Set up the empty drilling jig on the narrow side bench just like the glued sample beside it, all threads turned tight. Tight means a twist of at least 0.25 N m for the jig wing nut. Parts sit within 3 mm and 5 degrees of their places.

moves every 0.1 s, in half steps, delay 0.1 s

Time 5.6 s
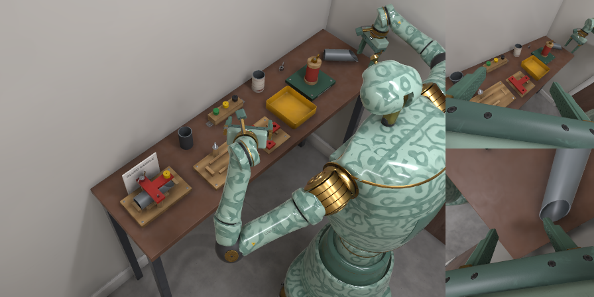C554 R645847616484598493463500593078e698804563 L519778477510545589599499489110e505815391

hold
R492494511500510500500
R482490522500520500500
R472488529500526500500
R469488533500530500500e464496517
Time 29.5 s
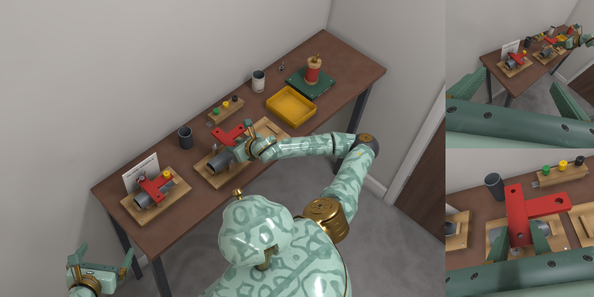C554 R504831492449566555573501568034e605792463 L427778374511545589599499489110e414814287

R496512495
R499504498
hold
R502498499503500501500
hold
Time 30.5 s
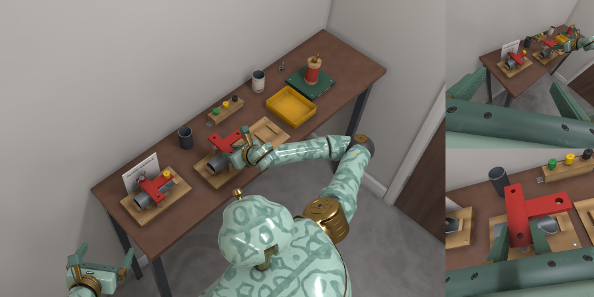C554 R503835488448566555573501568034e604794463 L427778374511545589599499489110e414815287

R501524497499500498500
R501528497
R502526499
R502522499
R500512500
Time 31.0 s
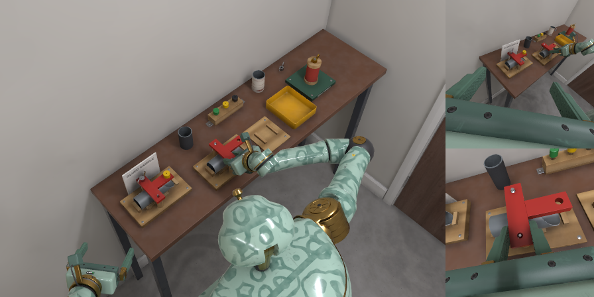C554 R504842487449566555573500568034e603797462 L427778374511545589599499489110e414815287

hold
hold
R502500499500500500516
hold
hold
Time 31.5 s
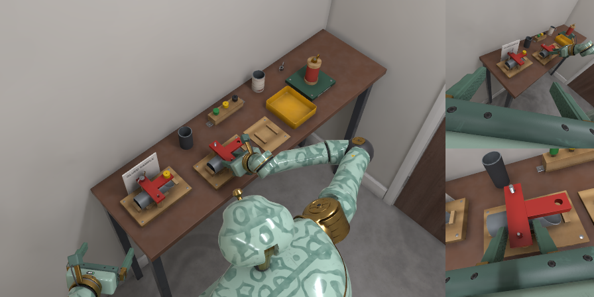C554 R504843487449566555573501568050e603797462 L427778374511545589599499489110e414815287

hold
R499496498
R500474500
R499452507500500500492
R499446538500508500500
R495456573500516500500
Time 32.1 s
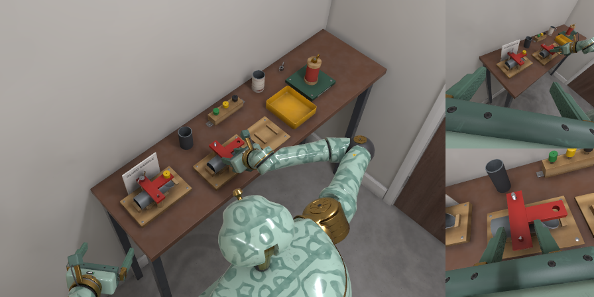C554 R504837488449566555574501568041e604796463 L427778373511545589599499489110e414815287

R493476601500522500500
R493494614500526500500
R495504618500528500500
R493504619502528499500
R492504617503528501500
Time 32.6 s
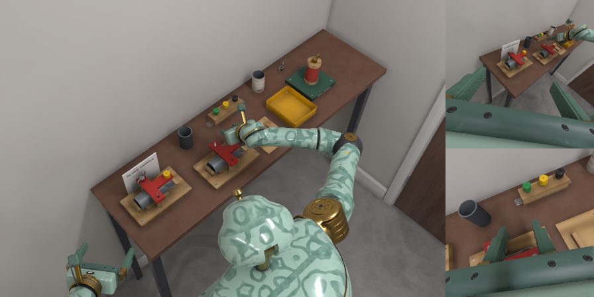C554 R502833516462567564586501550042e596796466 L427778374511545589599499489110e414815287

R493504614503526501500
R494506616502526499500
R495506614502526499500
R494512598502524499500
R495516578503520501500
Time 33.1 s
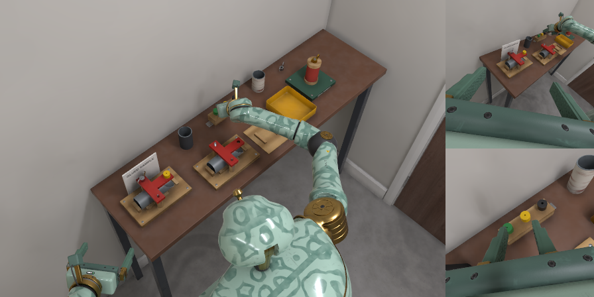C554 R501835546478566571596500529042e577800470 L427778374511545589599499489110e414814287

R498522547503512501500
R501526520
R501518506
hold
hold
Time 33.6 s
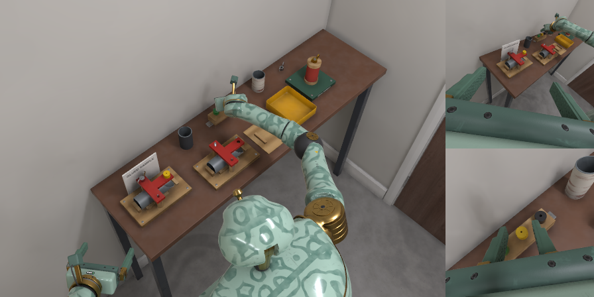C554 R500840555483566573598501522042e566801470 L427778374511545589599499489110e414814287

R501500497
hold
R500502500
R498518505
R496534511
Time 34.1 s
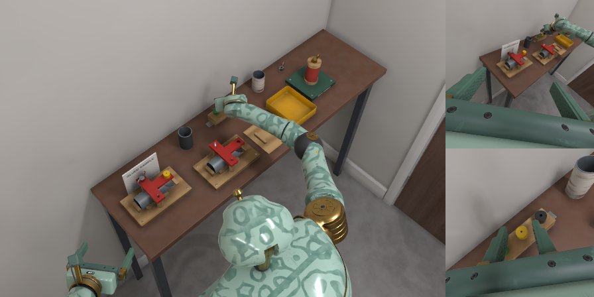C554 R500841556483566574598500522042e566802470 L427778373511545589599499489110e414815287

R496538511
R497528508
R500514504
hold
hold
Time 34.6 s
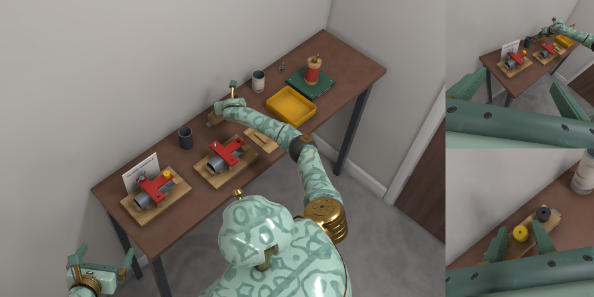C554 R500847558483566574598500522042e562804469 L427778374511545589599499489110e414815287

hold
R502500499500500500460
R502500499500500500460
R500498500500500500463
R499498498
R499488498
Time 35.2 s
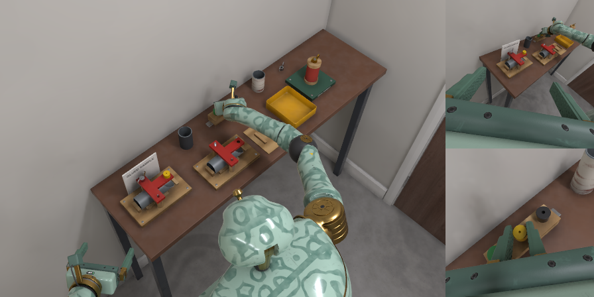C554 R499847558483566574598500522023e562804469 L427778374511545589599499489110e414815287

R502468499
R502448499
R503438496
R507438481e526474508
R514446455e550476507
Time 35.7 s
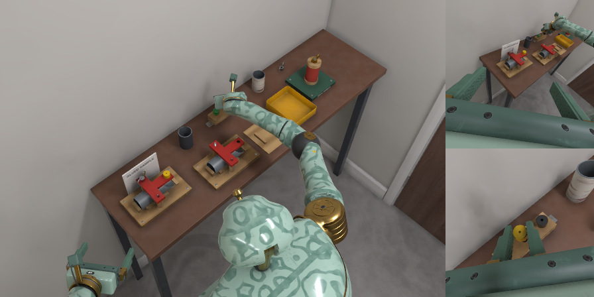C554 R500835556483566574597500522023e566800471 L427778374511545589599499489110e414815287

R524458431e568488503
R533470411e574494497
R535476401
R535478397
R535478397
